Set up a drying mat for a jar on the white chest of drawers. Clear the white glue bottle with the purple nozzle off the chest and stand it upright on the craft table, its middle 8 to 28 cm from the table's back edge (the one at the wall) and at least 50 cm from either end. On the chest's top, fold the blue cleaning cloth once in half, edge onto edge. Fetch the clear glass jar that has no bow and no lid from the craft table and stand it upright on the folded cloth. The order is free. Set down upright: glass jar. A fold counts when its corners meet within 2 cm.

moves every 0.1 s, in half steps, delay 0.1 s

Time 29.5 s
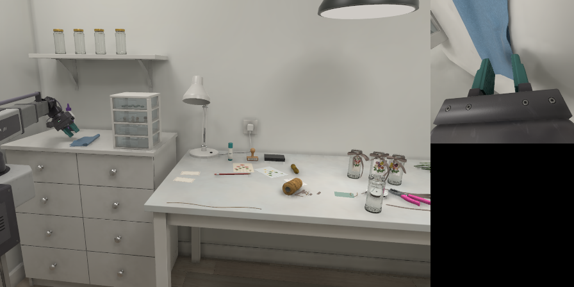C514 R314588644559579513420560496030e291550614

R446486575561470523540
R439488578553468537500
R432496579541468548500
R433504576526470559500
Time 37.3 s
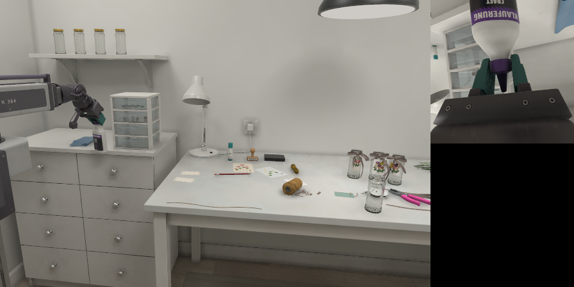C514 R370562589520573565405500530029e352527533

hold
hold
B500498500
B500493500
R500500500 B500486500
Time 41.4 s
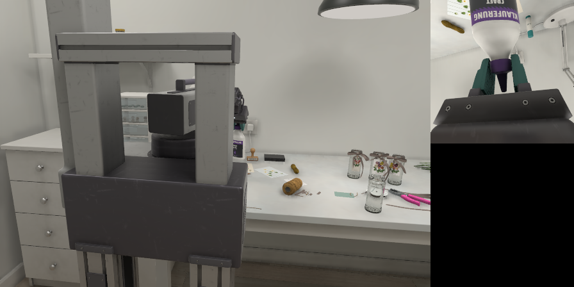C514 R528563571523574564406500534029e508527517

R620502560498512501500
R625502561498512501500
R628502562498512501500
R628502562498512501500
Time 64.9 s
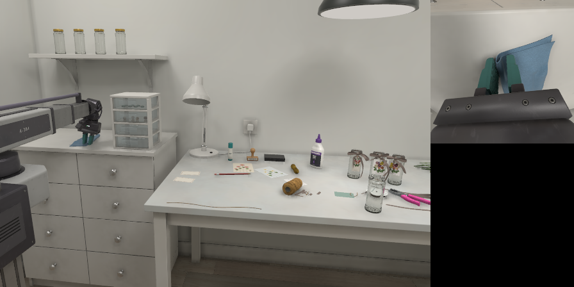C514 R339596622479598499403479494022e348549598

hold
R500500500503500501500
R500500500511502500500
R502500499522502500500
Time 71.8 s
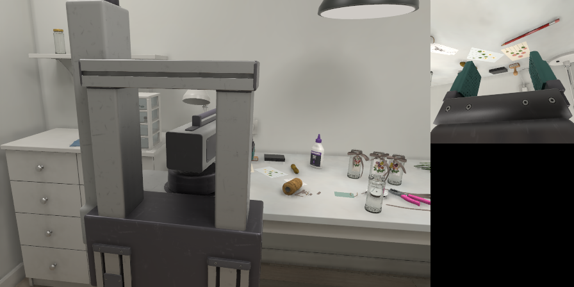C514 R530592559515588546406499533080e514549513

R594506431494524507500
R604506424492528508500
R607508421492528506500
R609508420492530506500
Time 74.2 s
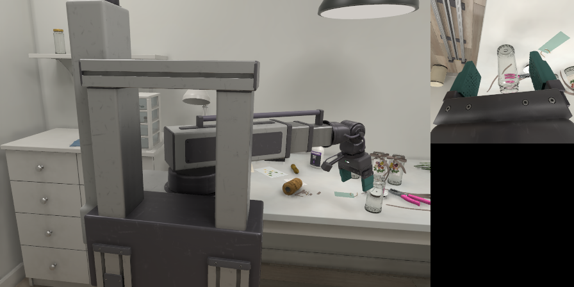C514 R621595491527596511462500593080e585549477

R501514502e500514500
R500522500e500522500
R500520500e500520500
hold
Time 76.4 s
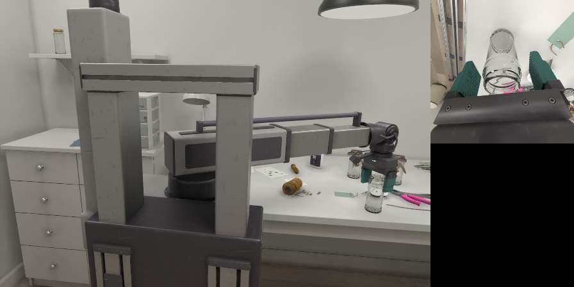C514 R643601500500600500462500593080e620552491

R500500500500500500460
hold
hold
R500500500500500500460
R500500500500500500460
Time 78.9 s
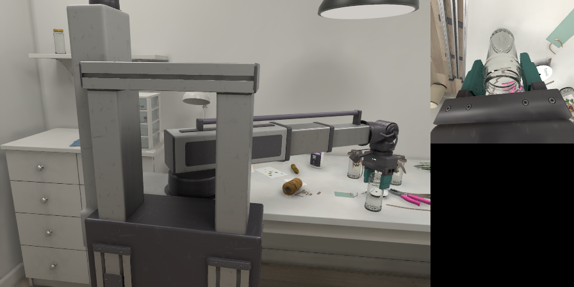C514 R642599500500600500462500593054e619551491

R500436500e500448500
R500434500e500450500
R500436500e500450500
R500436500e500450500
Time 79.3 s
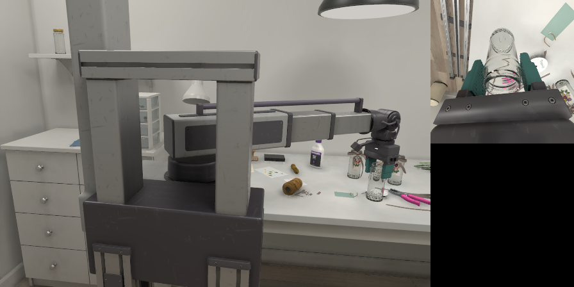C514 R642589500500600500462500593054e619541491

R500436500e500450500
R499436498e500450500
R499438498e500450500
R500436500e500450500
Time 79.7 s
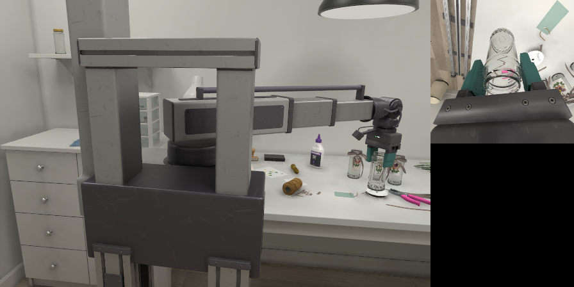C514 R642577500500600500462500593054e619529491

R500440500e501450502
R500450500e500450500
R500466500e500468500
hold
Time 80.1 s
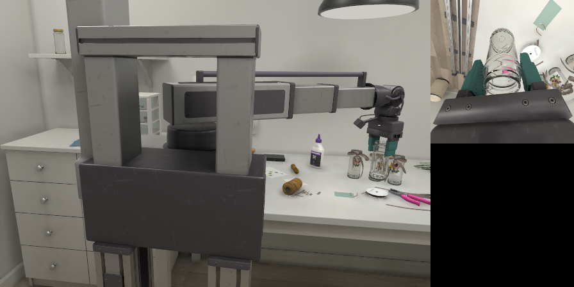C514 R642568500500600500462500593054e619519491

hold
hold
hold
hold
R470500515500494500500
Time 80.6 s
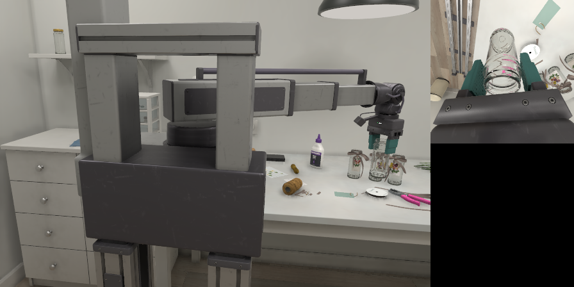C514 R642568500500600500462500593054e619519491

R438500533500488500500
R405500552500480500500
R389500561500476500500
R378500566500474500500
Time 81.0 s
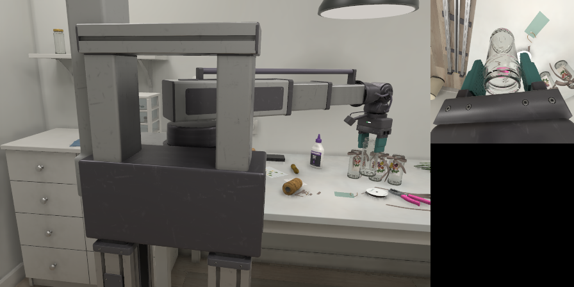C514 R633568506500600500456500590054e610519495

R375500568500474500500
R376500567500474500500
R376500567501472502500
R376500567501472502500
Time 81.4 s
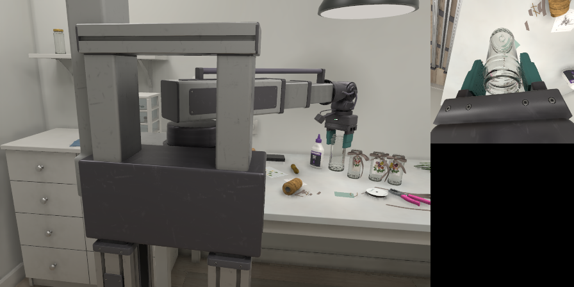C514 R609568518501600500441501581054e588519505

R375500568501474502500
R375500570500474500500
R375500570500474500500
R377500569501472502500
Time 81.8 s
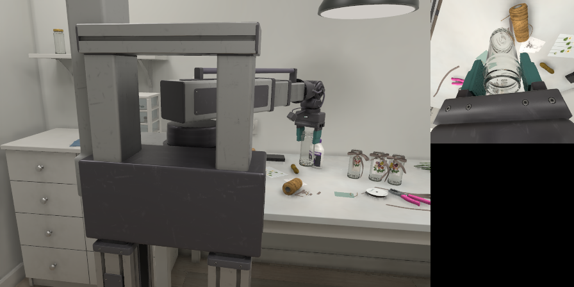C514 R585568531501600500428501569054e567519514

R376500565501472502500
R374500561501472502500
R370500557501472502500
R368500549501470502500
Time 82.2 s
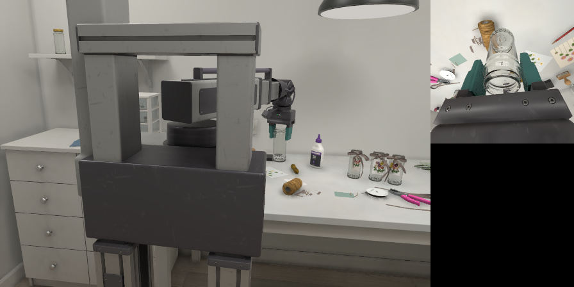C514 R562568544501600500416501555054e547519523

R364500539501470502500
R360500530500468500500
R359500522501468502500
R361500511501468502500
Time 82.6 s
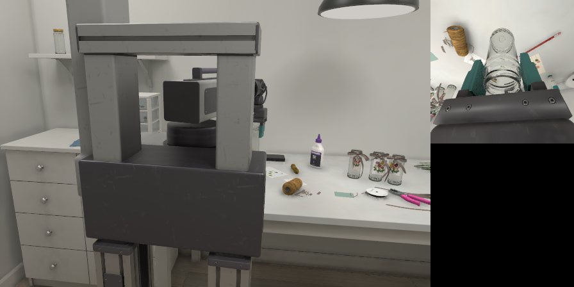C514 R532568552501600500406501534054e520519529

R361500502501468502500
R359500496501466502500
R357500492501466502500
R358500490501466502500
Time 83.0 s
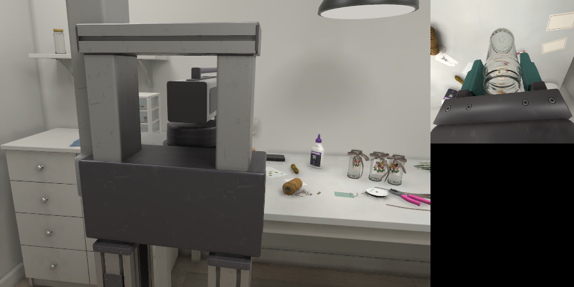C514 R509568553501600500401501516054e504519528

R360500489498468501500
R358500490498466501500
R359500492499466503500
R358500490501466502500
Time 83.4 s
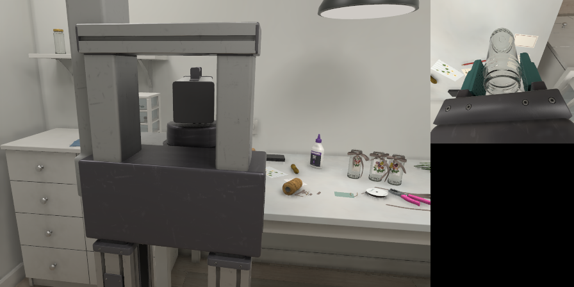C514 R482568551501600500400501494054e483519526

R365500491501470502500
R385500491501474502500
R408500494499478503500
R446500497
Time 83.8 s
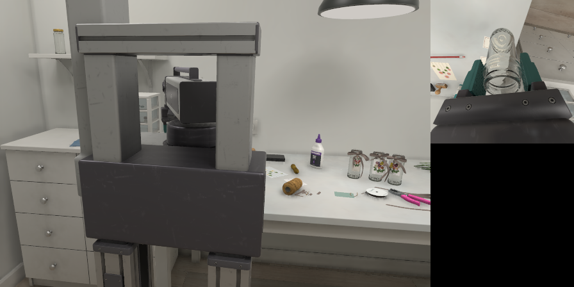C514 R457568549501600501404501474054e463519525

hold
R496500502500498500500
hold
hold
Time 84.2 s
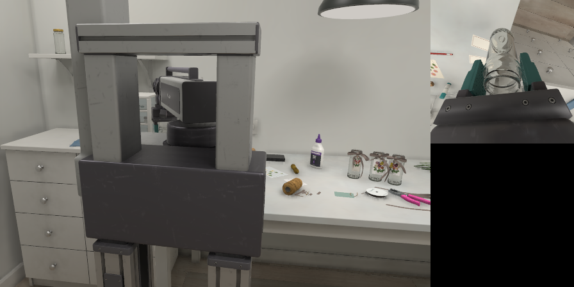C514 R450568548500600500405500468054e458519525

R500500500 B500503500
B500510500
B499520500
B498531500
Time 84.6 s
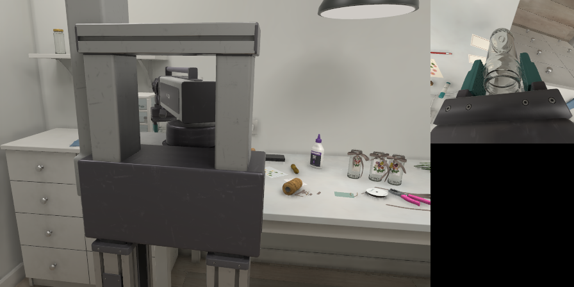C514 R449568549500600500405500468054e456519525

B498542501
B498550501
B497557501
B497564500
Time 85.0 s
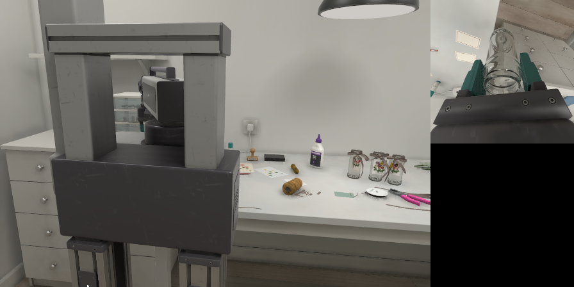C514 R433568551500600500405500467054e440519527

B497568501
B497570501
B497570501
B497569501
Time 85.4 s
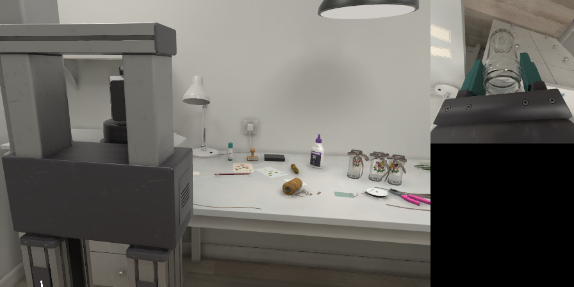C514 R405568554500600500406500467054e413519530

B497568501
B498562500
B498556500
B498548501
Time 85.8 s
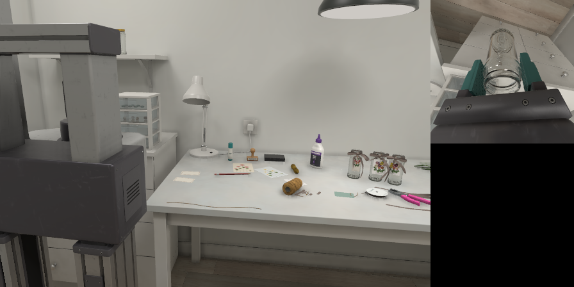C514 R374568558501600500406501467054e379519535

B498540501
B499530500
B499520500
hold
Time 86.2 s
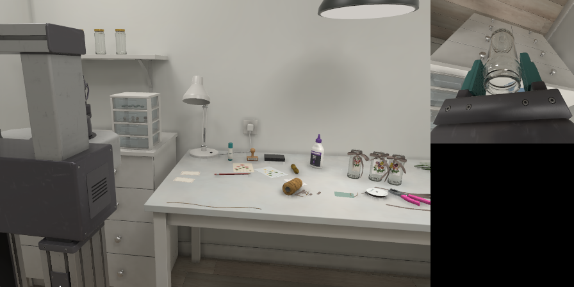C514 R359568560501600500406501467054e367519536

hold
hold
hold
hold
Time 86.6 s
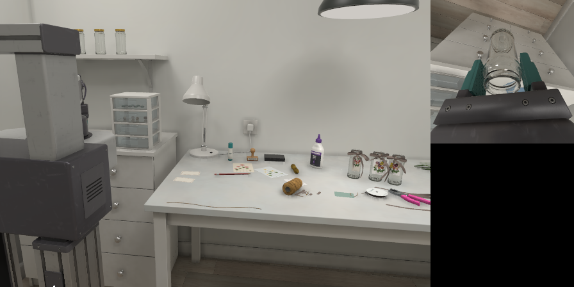C514 R357568560500600500406500467054e365519536

hold
hold
R490498528
R479498557
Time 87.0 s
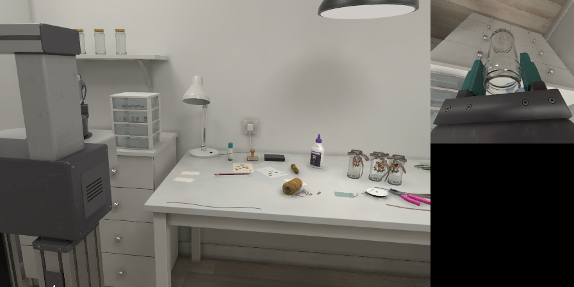C514 R357568560500600500406500467054e365519538

R467500590
R461502608
R457500618
R456500621
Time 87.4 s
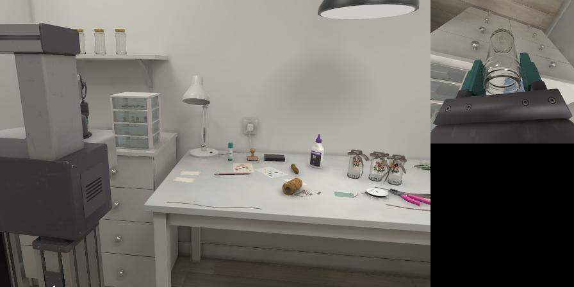C514 R352568575500600500406500467054e360519551

R454500622
R456500621
R457500623
R456500621
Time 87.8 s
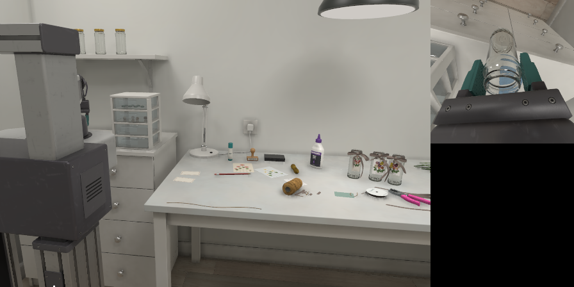C514 R343568598501600500406500467054e351519575

R456500621
R455500619
R458500616
R460500610
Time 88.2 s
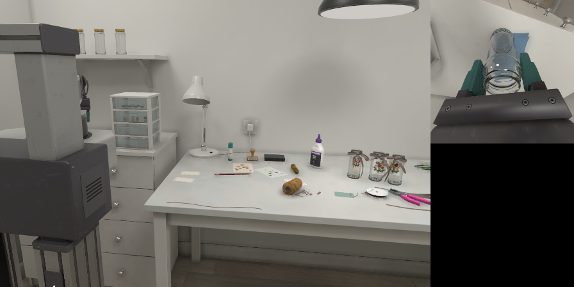C514 R335568621501600500406500467054e343519598

R467500590
R476500567
R487500536
hold
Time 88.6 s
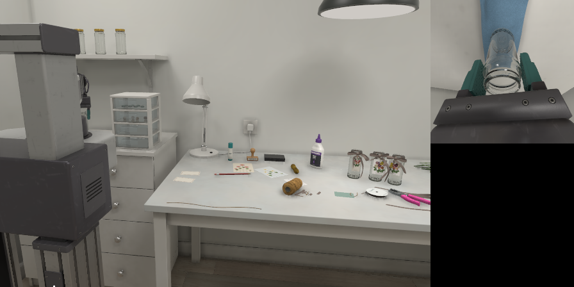C514 R328568639500600500406500467054e336519616

hold
hold
hold
hold
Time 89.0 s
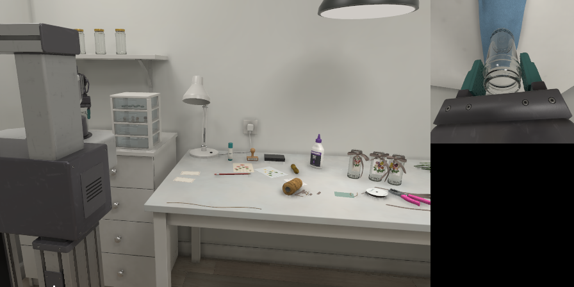C514 R327568641500600500406500467054e336519618

R502500499
hold
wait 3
R500510500e502512499
R500526500e502526499
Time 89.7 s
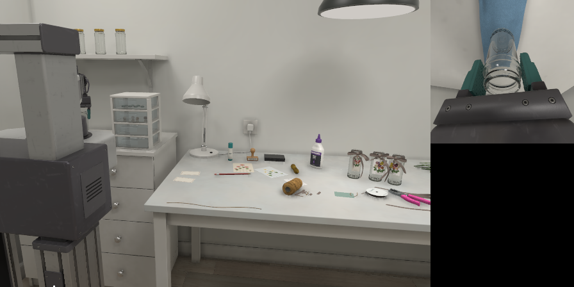C514 R328568641500600500406500467054e336520618

R500540500e502540499
R500540500e502542499
R500528500e502530499
hold
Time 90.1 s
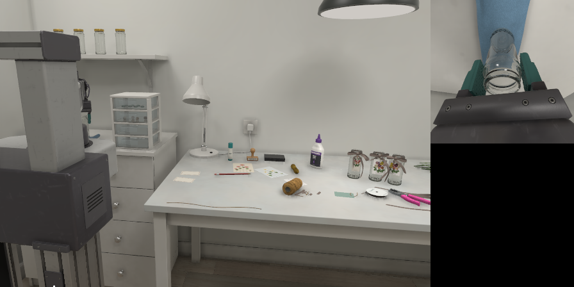C514 R328575641500600500406500467054e336525618

hold
R500502500
hold
hold
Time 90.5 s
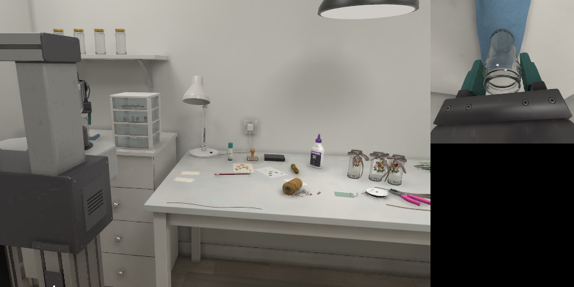C514 R328576641500600500406500467054e336527618

R500502500500498500526
hold
hold
hold
hold
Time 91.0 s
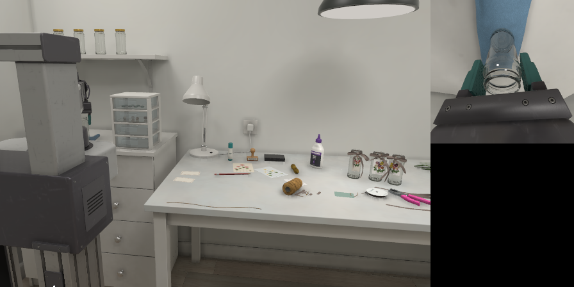C514 R328576641500600501406500466057e336527617

hold
hold
hold
R503500488501500502514
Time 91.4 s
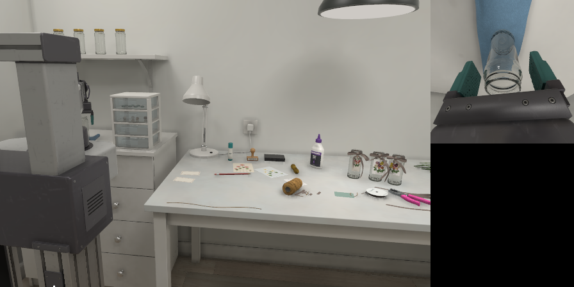C514 R328576641500600500406500466080e336527617

R510500467505500502500
R521500443510500504500
R528498423515500504500
R533498410516500506500
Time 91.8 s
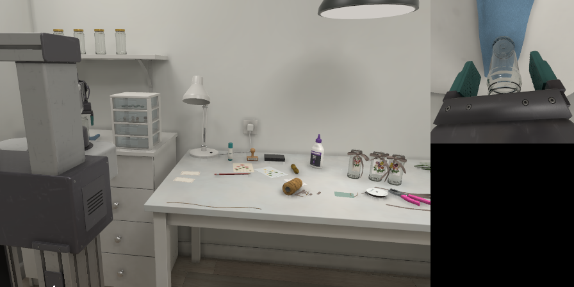C514 R330576636499600504406500466085e339527610

R535496403518500506500
R533496405518500506500
R532496408516500506500
R527496421514500507500
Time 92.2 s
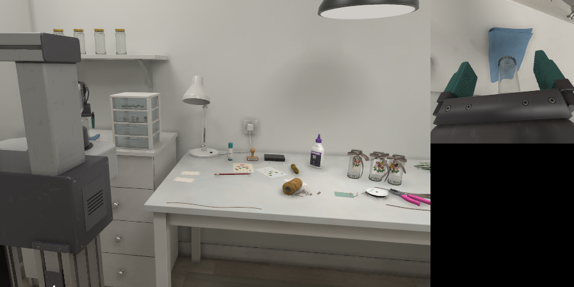C514 R336575618495599515406500466094e347527587

R522496439510500504500
R514498461508500503500
R507500482
hold
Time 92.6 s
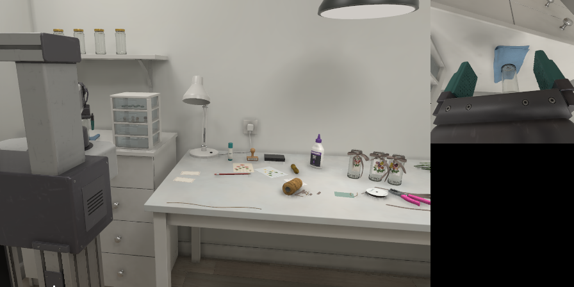C514 R341574605491597523406500466094e353527570

hold
R498500501
hold
hold
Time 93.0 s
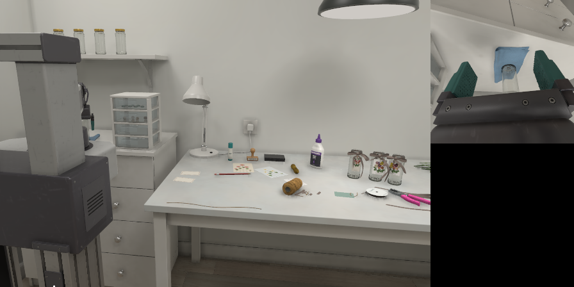C514 R341574605491597523406500466094e353527570

hold
hold
hold
hold
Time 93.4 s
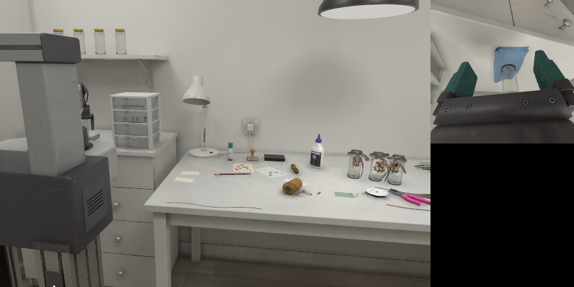C514 R341574605491597523406500466094e353527570

done
